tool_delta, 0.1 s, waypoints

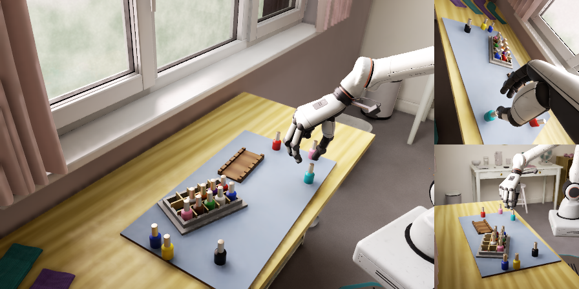R 298 663 985, -2 100 0, -99 -2 -10, 33, tips 21 39 176, 34 94 178, 9 94 178, -14 57 94, -30 55 85. Camera 782, 2 54 84, 100 -3 0

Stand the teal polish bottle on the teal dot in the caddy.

R494479508502501498501t500499500i500500500m500500500r500500499l500500500
